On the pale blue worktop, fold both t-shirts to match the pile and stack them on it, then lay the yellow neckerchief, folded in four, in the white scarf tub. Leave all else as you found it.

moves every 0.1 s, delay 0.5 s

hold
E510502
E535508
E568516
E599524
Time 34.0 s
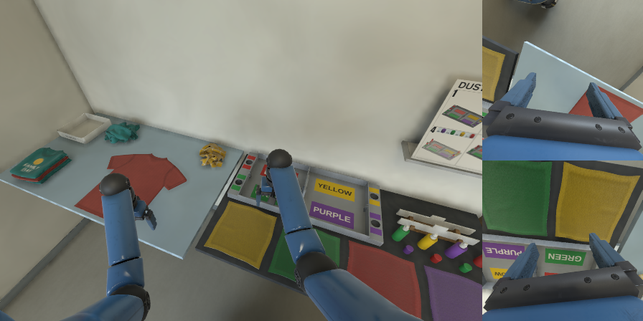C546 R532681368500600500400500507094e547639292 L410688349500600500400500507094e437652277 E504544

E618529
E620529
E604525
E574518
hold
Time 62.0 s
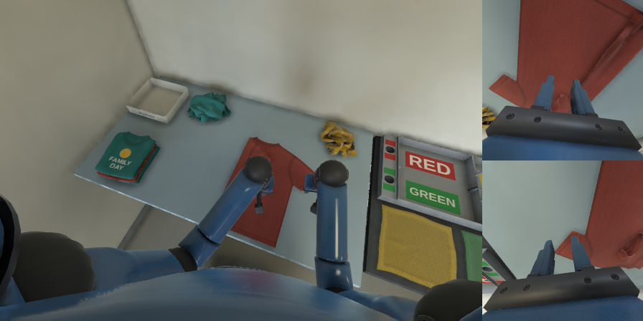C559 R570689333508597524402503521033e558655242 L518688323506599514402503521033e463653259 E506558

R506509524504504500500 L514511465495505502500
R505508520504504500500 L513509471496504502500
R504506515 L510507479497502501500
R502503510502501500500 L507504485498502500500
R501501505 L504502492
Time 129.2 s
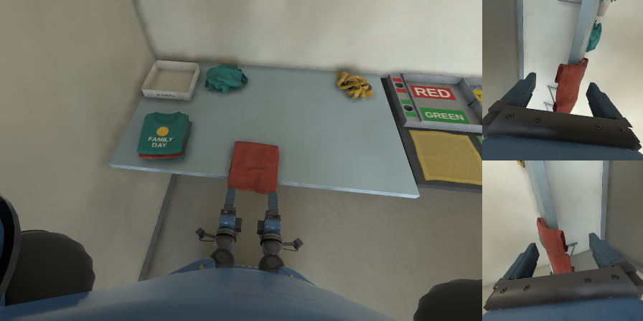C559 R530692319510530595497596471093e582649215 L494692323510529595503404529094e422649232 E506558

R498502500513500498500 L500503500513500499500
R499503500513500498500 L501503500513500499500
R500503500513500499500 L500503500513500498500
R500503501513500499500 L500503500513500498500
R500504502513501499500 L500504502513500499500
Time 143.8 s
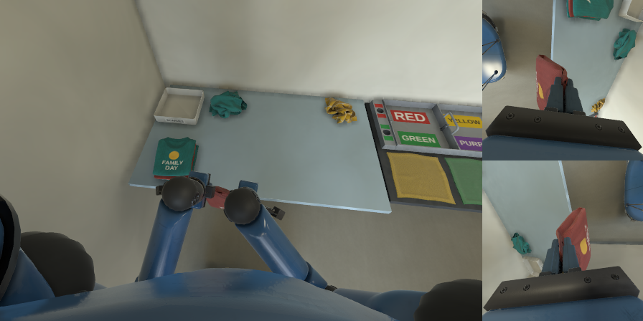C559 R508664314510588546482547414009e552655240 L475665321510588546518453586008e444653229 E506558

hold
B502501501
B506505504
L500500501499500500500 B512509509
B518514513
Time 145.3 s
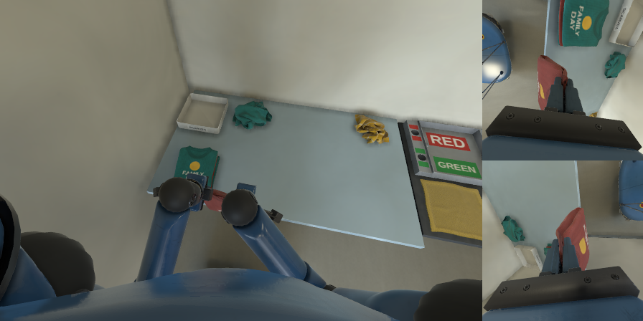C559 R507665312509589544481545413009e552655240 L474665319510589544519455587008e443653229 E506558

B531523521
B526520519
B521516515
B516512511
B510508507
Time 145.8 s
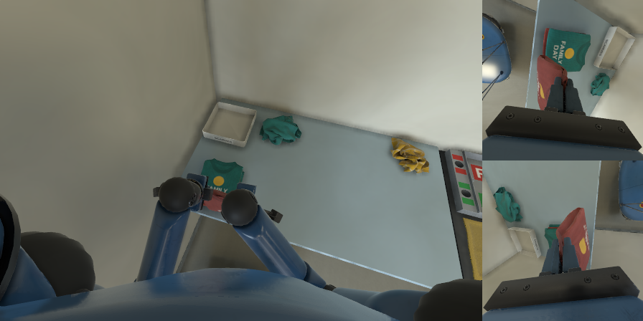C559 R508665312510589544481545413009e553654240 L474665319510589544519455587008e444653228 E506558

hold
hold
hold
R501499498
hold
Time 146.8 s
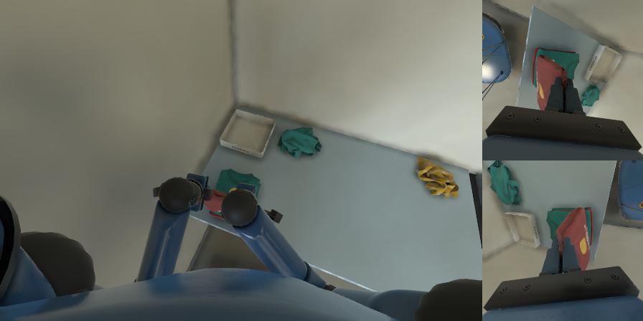C559 R507665312509589544481545413009e551655241 L474665320509589544519455587008e443653230 E506558

hold
hold
hold
hold
hold
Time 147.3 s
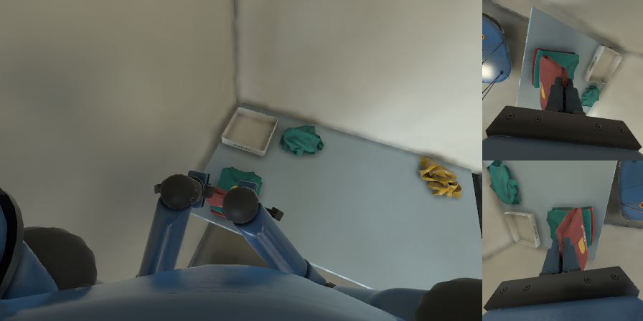C560 R509664312510589544479545413009e552654240 L476664320511589544521455587008e443652231 E507559

hold
hold
hold
hold
hold
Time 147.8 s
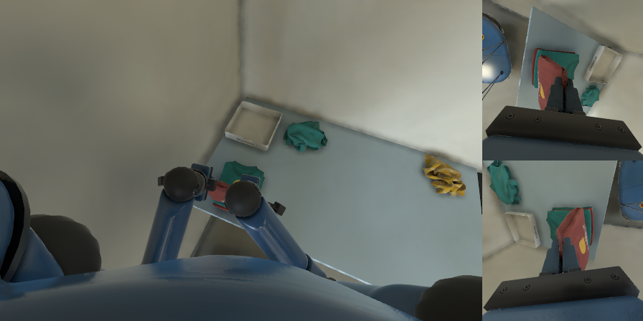C561 R510664312511589544478545414009e553654239 L477664321511589544522455587008e444652231 E508560

hold
hold
hold
R497504495500501500500 L497504497500501500500
R494510491499503500500 L495510495499503500500
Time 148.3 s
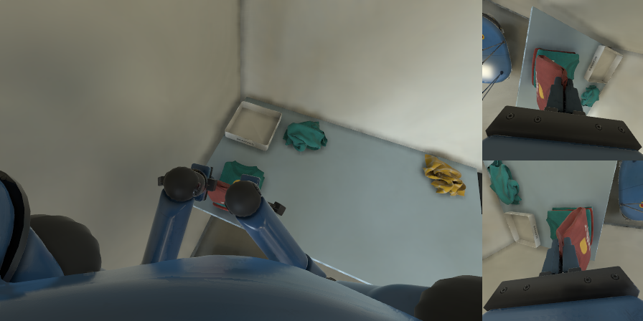C561 R510664312511589544478545414009e552654239 L477664321511589544522455587008e444652231 E508560

R493518490498504500500 L494517495499504500500
R493525492498504501500 L495523497498505501500
R498526501496503502500 L499525504496503502500
R503523511493501502500 L503523512494501502500
R507516520493500502500 L506517520493500502500
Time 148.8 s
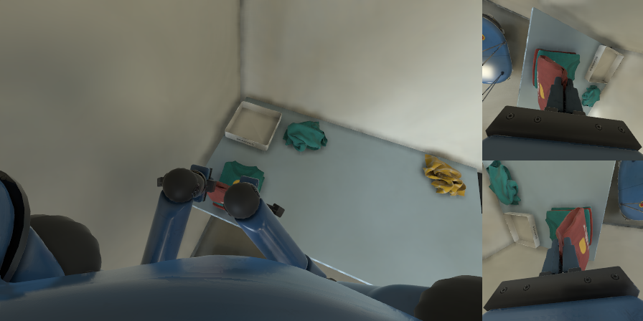C561 R509666310512589543476545414009e553654238 L476666320512589543524455586008e443652229 E508560

R509510526493500502500 L508511526493500502500
R509508527493500502500 L509508527493500502500
R508509526494500503500 L509508526493500502500
R507511524493500503500 L508511524493500503500
R507514523493500502500 L508514523493500503500
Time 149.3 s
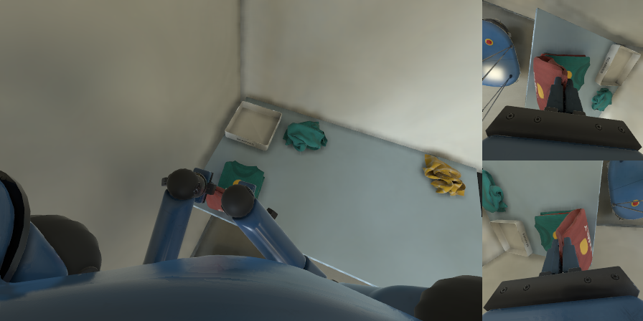C561 R508678312512593536471537412009e554654239 L476678323512593536529462588008e444652230 E508560

R508516522493500502500 L507516522493500502500
R508518521493500502500 L507517522493500502500
R507519521493500503500 L507519521492500502500
R506519520492500503500 L507520520492500503500
R506520519491500503500 L506520519492500503500
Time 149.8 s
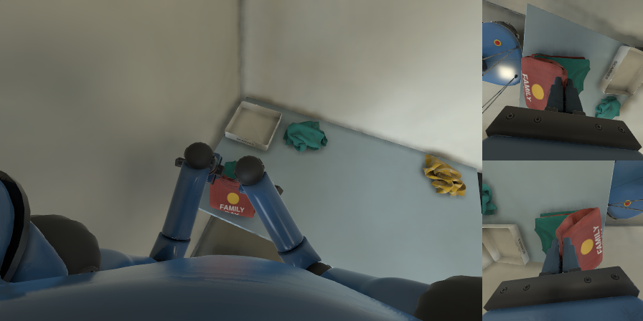C561 R513685328507597522470523407009e548652250 L481685338507597522530477593008e453654254 E508560

R505520518491500503500 L506520518491500503500
R506521517491500503500 L505521517490500503500
R506522516490500503500 L505522516490500503500
R505523515490500503500 L505523515490500503500
R504523514490500503500 L504524513490500503500
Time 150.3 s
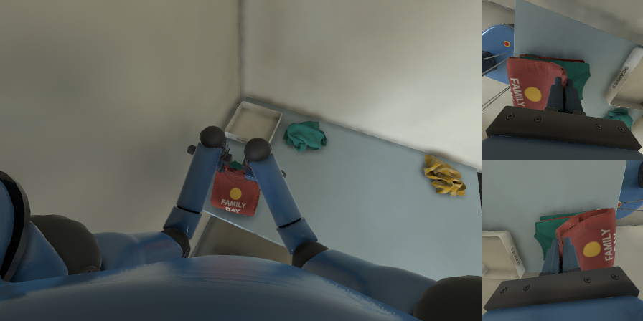C561 R517695338503600508469508405009e546650259 L484695349502600508531492595008e457652268 E508560

R503522511491500503500 L503522511492500503500
R502519508493500503500 L503519508493500503500
R502514505494500502500 L502514505494500502500
R502510503496500501500 L501509502496500501500
L500505500498500501500
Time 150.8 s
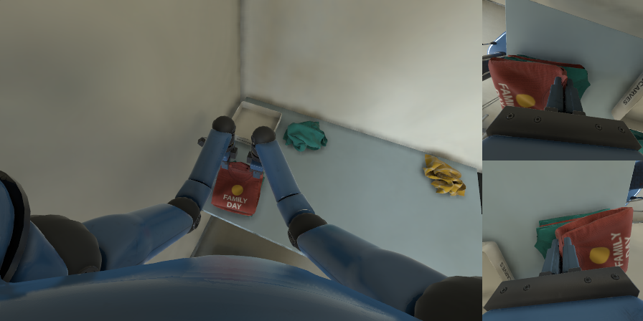C561 R520707347497599489469488406009e545643275 L487707358496599488531512594008e463645287 E508560

R501504499500500500495
R501504499
hold
hold
hold
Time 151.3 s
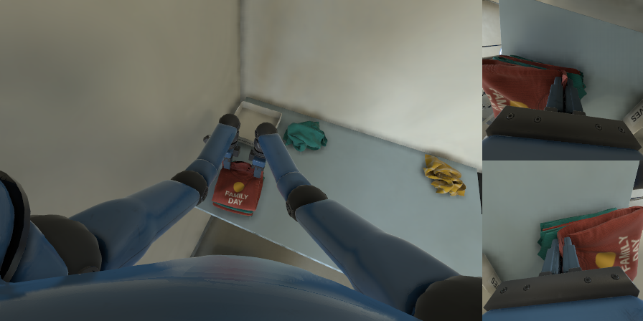C561 R521715351492597477470476408009e544633291 L488715362492597477530524592008e469635303 E508560

hold
hold
hold
hold
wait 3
R501500499500500499519 L500499499500500500520
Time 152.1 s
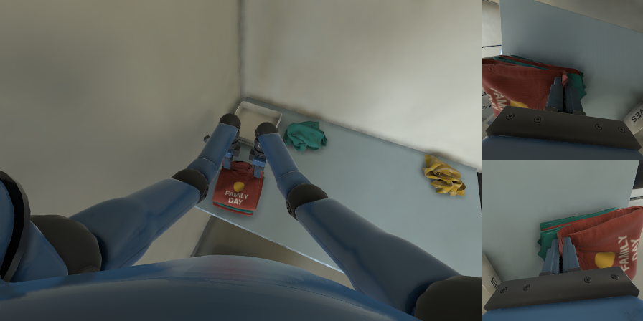C561 R521715351492597477470476408009e544633291 L488715362492597477530524592008e469635303 E508560

R501497499500500499525 L500496499500500500526
R501497500501500499500 L501496501
R502497502502500499522 L501496503502500499530
R502496505503500499500 L502496505503500499500
R502495507504500499500 L502496505504500499509
R502494508504500499500 L503494508504500498500
R503493509504500499504 L503493510504500498503
R505490512505500498500 L504489513505500499500
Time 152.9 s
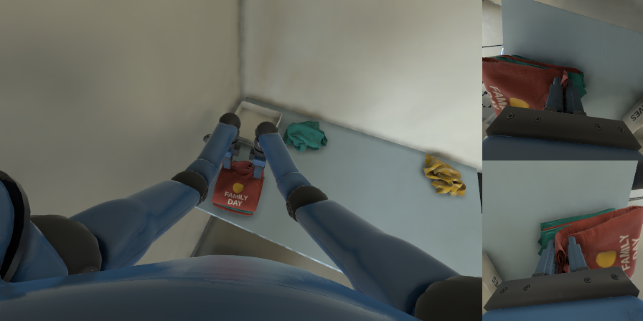C561 R521714351493597477470476408030e544634290 L488714361492597477530524592016e469635302 E508560

R506487515506500498500 L505486515506500499500
R505484516506500498500 L505484516506500498500
R505483515506500498500 L505484516506500498500
R503482512507500497500 L504482512507500497500
R502481506508500497500 L502481506508500497500
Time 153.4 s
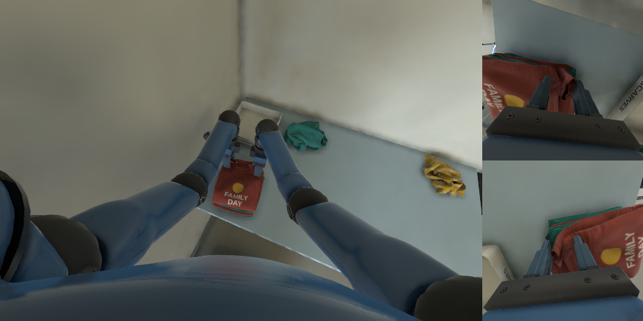C561 R522711355494599484470483406042e544634289 L490711366495599484531517594042e468636301 E508560

R499481499509500497500 L499481498509500497500
R498481493509500497500 L498481493509500497500
R497484490508500498500 L497484490507500498500
R497488489506500498500 L497488489506500498500
R498492492504500498500 L498492491504500499500
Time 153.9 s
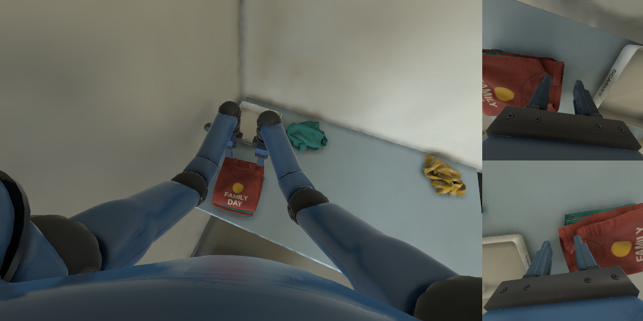C561 R525701363499600497469497405042e544636286 L492701374499600498531502595042e467638298 E508560

R498495495502500499500 L498495495502500500500
R499498497 L499498498501500500500
hold
L500500500
hold
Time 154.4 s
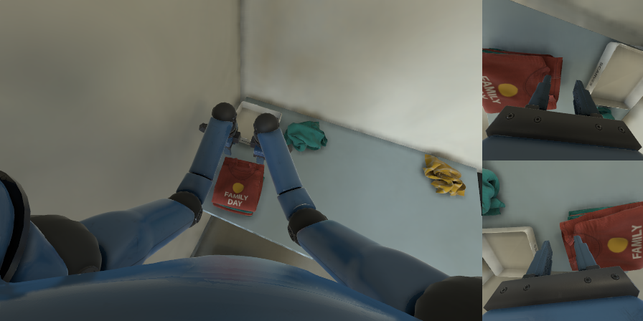C561 R524693360504599512469513406042e545643276 L491693370504599512531487594042e464645288 E508560

hold
hold
hold
R501499500
hold
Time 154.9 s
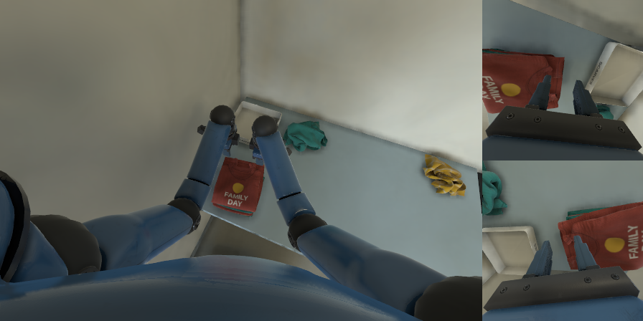C561 R523692358504599513469514406042e545643275 L491692369504599513531486594042e463645286 E508560

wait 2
B500496497
B501486490
B503473480
B505460471
B506449463
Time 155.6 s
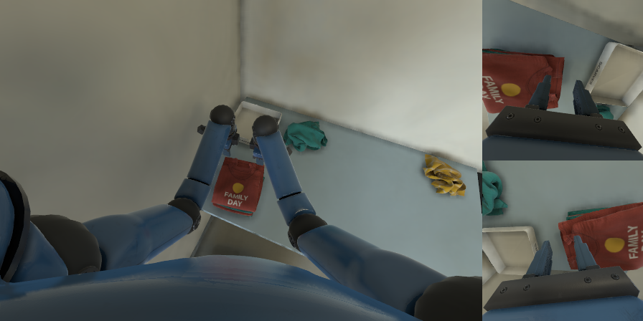C561 R524692358504599513469514406042e545643275 L491692369504599513531486594042e463645286 E508560

R507501500 B507443459
B507441457
B506444458
B505450462
B504459469
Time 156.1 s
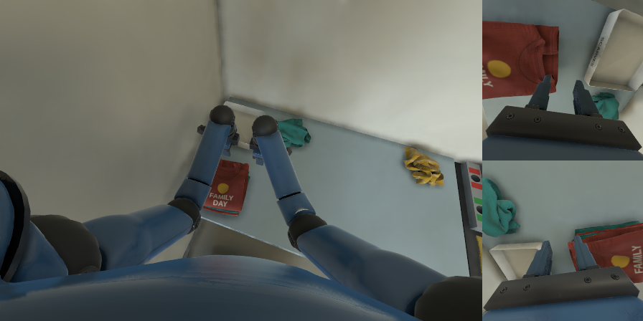C561 R525691358505599513469514406042e544643276 L492692369505599513530486594042e462645286 E508560

B503470477
B502484487
hold
hold
hold
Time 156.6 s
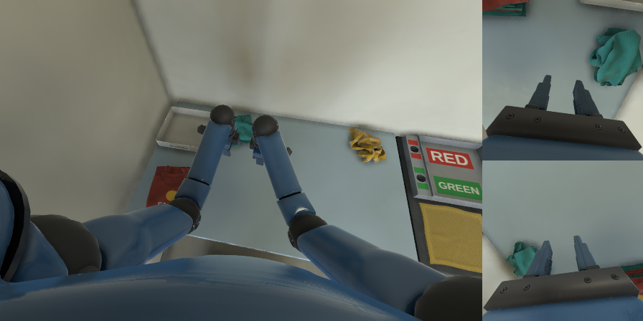C561 R523692358504599513469514406042e543643275 L490692369503599513531486594042e462645286 E508560

hold
hold
hold
hold
hold
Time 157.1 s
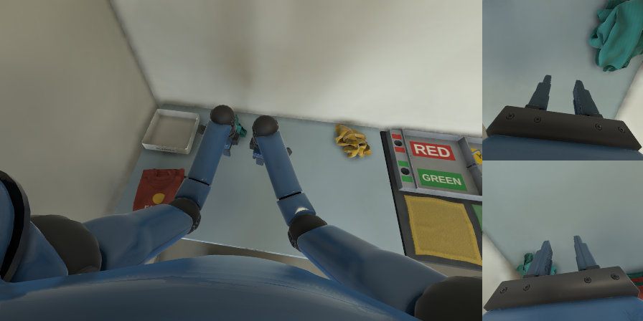C561 R524692358504599513469514406042e545643275 L491692369504599513531486594042e464645286 E508560

hold
hold
E501497
E501489
E500482
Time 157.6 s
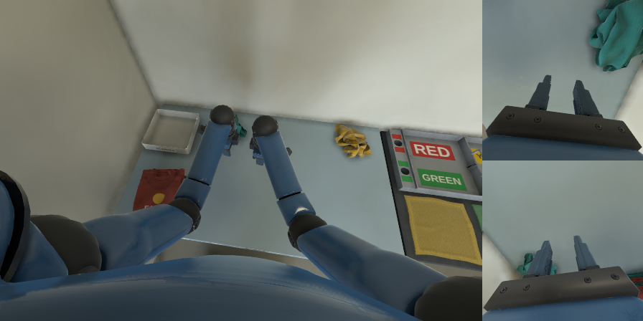C561 R523692358504599513469514406042e544643275 L490692369504599513531486594042e462645286 E508560

E500484
hold
hold
hold
hold
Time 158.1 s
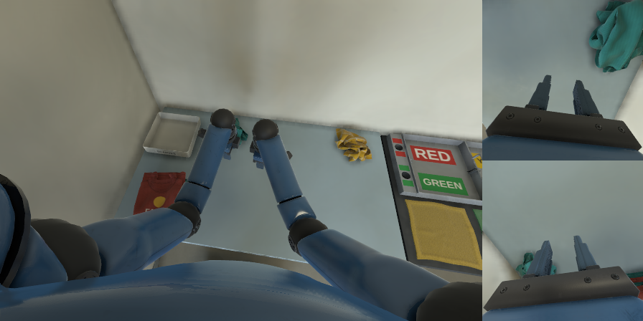C559 R524692358504599513469514406042e545644274 L491692369504599513531486594042e463646286 E508558

hold
hold
R504499499501503501500 L499499502500496499500
R507499499501506501503 L498498505501492498503
R511499499501508502500 L497497508501488496500
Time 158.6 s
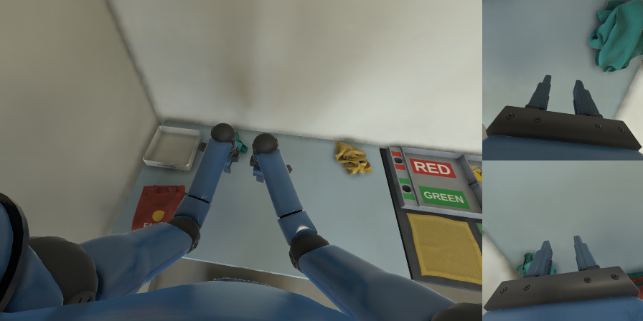C557 R524693357505599513469514406042e545645274 L491693368504599513531486594042e464647285 E508556

R514499499502510503500 L496497509501485495505
R515499499503511503500 L495497510501484495500
R515498499502511502500 L495496510501485496500
R515498498502511502500 L495496510502485496500
R515499498502512503500 L495497510502484495504
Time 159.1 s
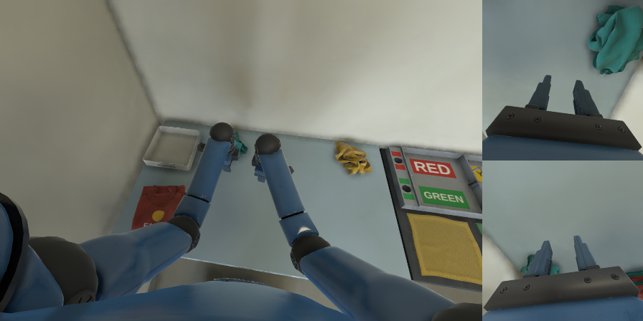C557 R526693357504599514463514408042e546645273 L490693370505599514522485596043e463647286 E508556

R514499499502512503500 L495497510501484495500
R515498499503511502503 L495496511501484495500
R515498499503511502500 L495497511501484495500
R515498499502511503504 L495497510502484495504
R515499498502511503500 L495496510502484496500
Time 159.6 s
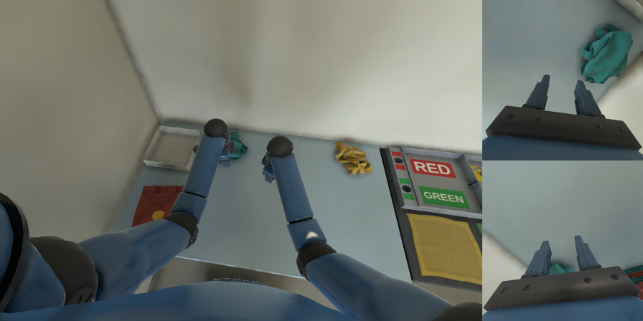C557 R535692357502598518442516420045e550648269 L487691376509598520488482598051e462646288 E508556

R515499499502511502505 L495496510501485496500
R515498499502511502500 L495496510501485495500
R515498499503511503500 L495497511501484495505
R515499499503511503500 L495497511502484495500
R515499499502511503500 L495496510502484495500
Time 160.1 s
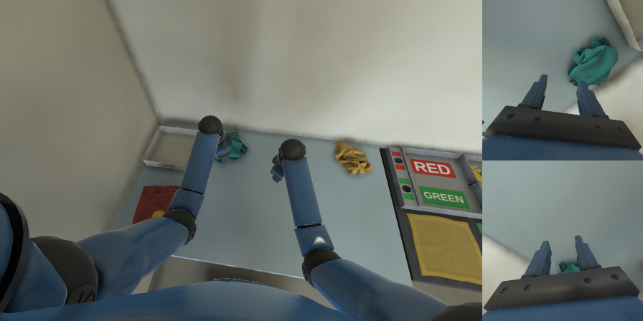C557 R543691356501598522425516435049e553650265 L485689382511596525457482589055e461645290 E508556

R515498499502511503500 L495496510501484496500
R515498498502511502503 L495496510501484496504
R516499498502512502500 L494497510501485495500
R515498499502512503504 L494497510502485495500
R515498499503511503500 L494496511502484495500
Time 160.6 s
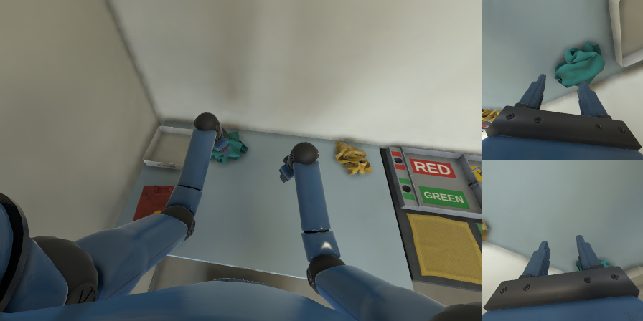C557 R552691356501596526413514453050e556651262 L482687388512594531431485571060e460644292 E508556

R515498499503511502500 L494496510501484495504
R516498499502511502500 L495496510501484496500
R515498499502511502500 L495497510501485496500
R514499498502510502500 L495497509501486496500
R511499499502508502503 L495497508501488496500
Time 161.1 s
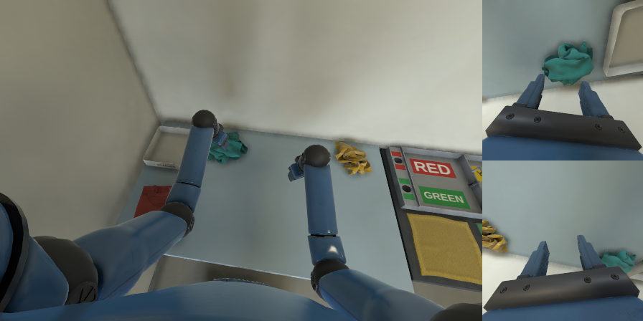C557 R560690355502595530404510474054e558652259 L479686394510592537412491546064e459643294 E508556

R508499499501506502500 L497498506501491497500
R506499499501505501500 L498499503501494498503
L499499501
R501500500 L499499500500499500500
hold
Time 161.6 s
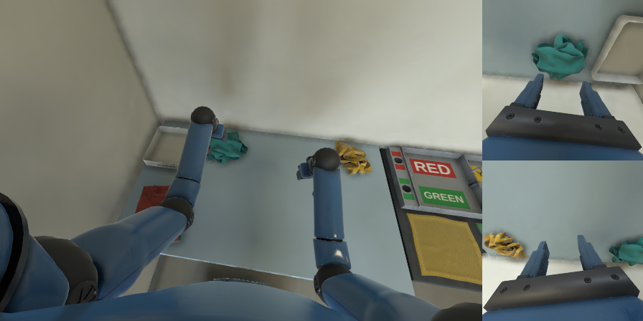C557 R568689354504594533400507494054e559652257 L476684399507591541402498520068e459641297 E508556

hold
hold
hold
hold
hold
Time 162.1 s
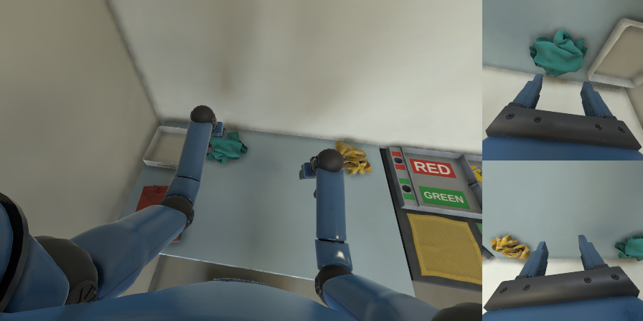C557 R570689354505594534400506498057e560652257 L475684400506591542401500514071e459641297 E508556

L501500500
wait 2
L500499500
hold
L501499500500500500495
L508498503501500500500
L516497507502500500487
L525496512502500500500
L531495515503500500492
L534494516503500499500
L533494515503500499494
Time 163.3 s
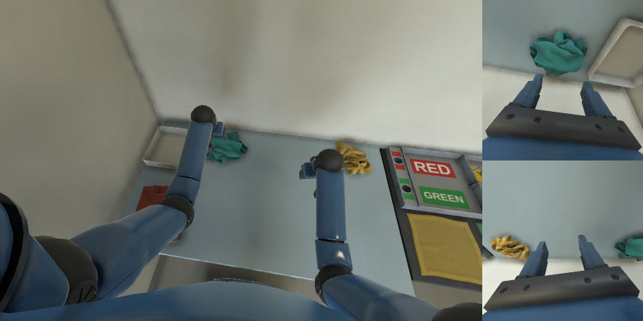C557 R570689354505594534400506498057e560652257 L476684400506591542401500514071e459641298 E508556

L530494514503500499500
L525495512503500500500
L519496509
L513498506501500499500
L507499503
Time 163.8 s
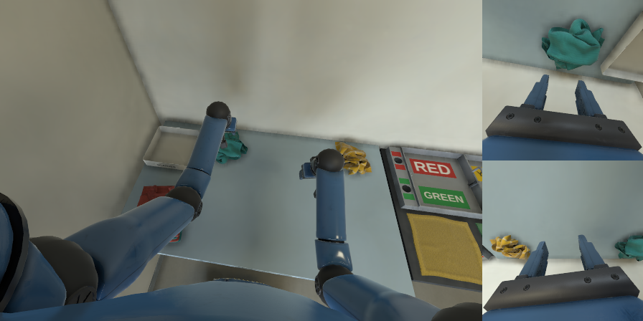C557 R570689354505594534400506498057e560652257 L491681408507589546401500514045e467634304 E508556

L502499500501500500497
hold
hold
L499499500
hold
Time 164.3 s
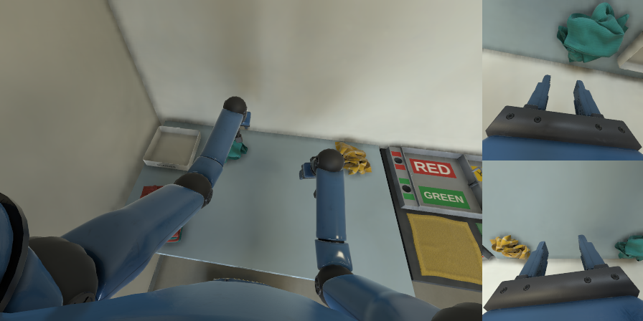C557 R570689354505594534400506498057e560652257 L503680413507587549401500514045e472629309 E508556

hold
hold
R500501500 L500501500
R500506500e500507500 L500506500e500506501
R500513499e500515500 L500513500e500514501
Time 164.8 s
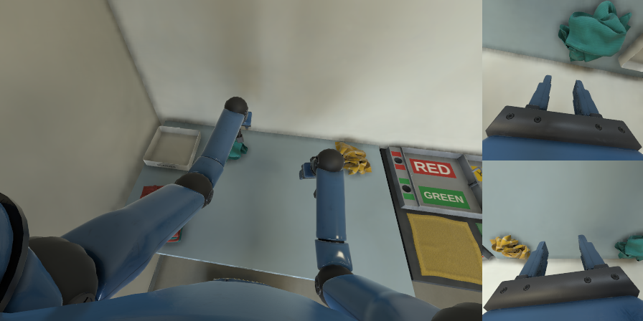C557 R570689354505594534400506498057e560652257 L503679413507586550401500514042e472629308 E508556

R500520499e500520500 L500520500e500520500
R500524500e500521500 L500524500e500520500
R500524500e500520500 L500524500e500520500
R500521500e500520500 L500521500e500519500
R500519500e500520500 L500519499e500520500
R500520500e500520500 L500520499e500520500
R500520500e500520500 L500520500e500519501
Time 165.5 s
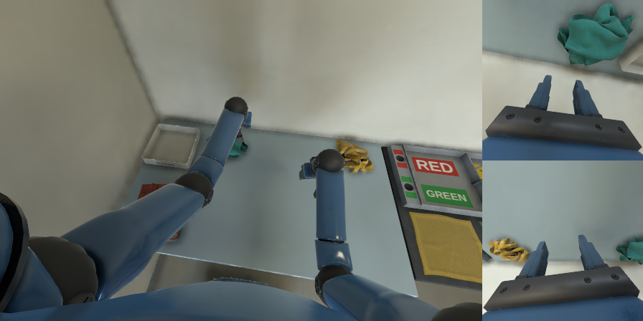C557 R570690354505594534400506498057e560654257 L503680413507586550401500514042e472630309 E508556

R500518500e500520500 L500519500e500519501
R500518500e500520500 L500518500e500520500
R500519500e500520500 L500519500e500520500
R500519499e500520500 L500519499e500520500
R500516499e500520501 L500516499e500520500
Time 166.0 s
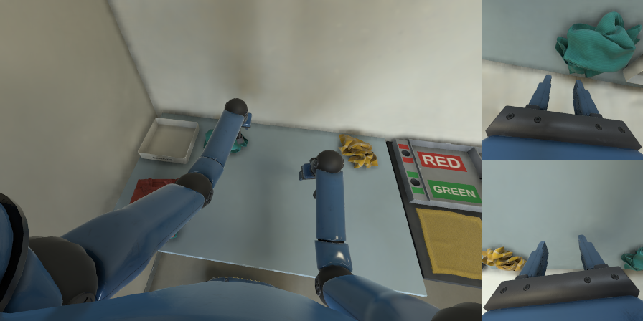C557 R570691354505594534400506498057e560653257 L503681413507586550401500514042e472629308 E508556

R500510500e500517502 L500510500e500517501
hold
R500500500
hold
hold
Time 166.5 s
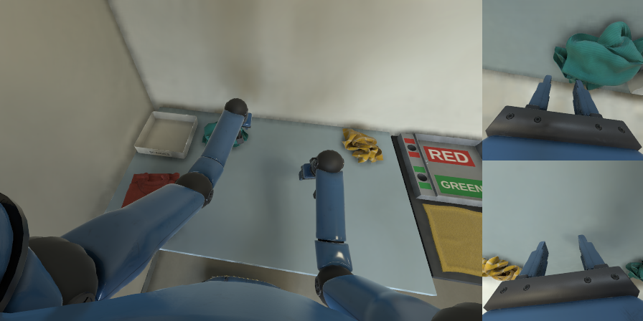C557 R570691354505594534400506498057e560654256 L503681413507587550401500514042e472631308 E508556

hold
L500506501
L500511503
L500516506
L501519507
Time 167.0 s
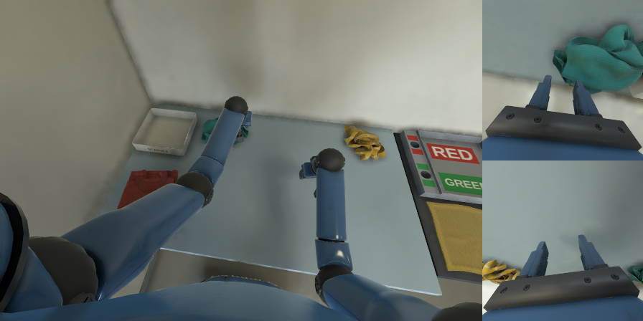C557 R570689354505594534400506498057e560652257 L503679413507586550401500514042e472629309 E508556

L501519506499501500500
L501516506
L501512504
L501508502
L500503501
